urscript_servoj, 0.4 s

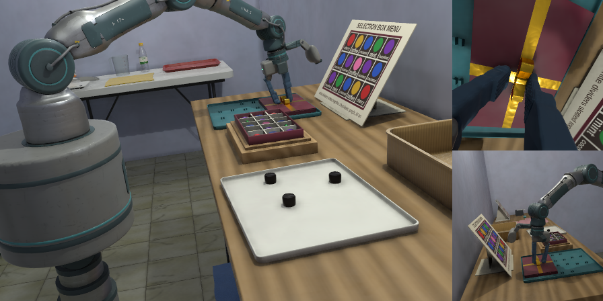R joints -11 65 53 -6 54 124, 795 123 34, 16 -6 -99, 92 -34 17, 28. Torso joints 157. Base. Camera -7 -1086 376, 39 86 -33, 89 -44 -11
servoj([-0.1859, 1.1280, 0.9264, -0.1051, 0.9368, 2.1668])
rq_move(175)
set_torso([0.157])
set_base([0.000, 0.000, 0.0000])

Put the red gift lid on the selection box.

servoj([-0.1856, 1.1296, 0.9279, -0.1058, 0.9351, 2.1669])
rq_move(254)
set_base([0.000, 0.000, 0.0002])
